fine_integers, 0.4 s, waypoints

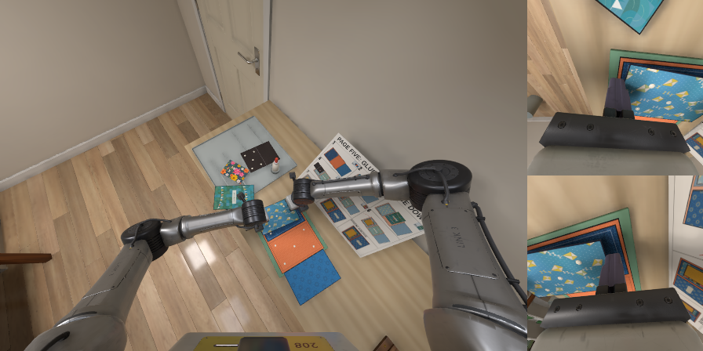R 414 -139 60, 0 -2 -100, 39 -92 1, 0. L 341 33 59, 0 1 -100, 39 -92 -1, 0. Base. Head 0 66. Camera 220 0 802, 41 0 -91, 0 -100 0
41431,-13933,5980,30661,6145,-72,0,34102,3300,5924,-30671,-6234,-23,0,0,0,0,-14,11493

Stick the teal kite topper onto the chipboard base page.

41240,-15094,5272,30466,7565,-23,0,32517,840,5286,-30486,-7454,12,0,4,-5,0,-17,11490
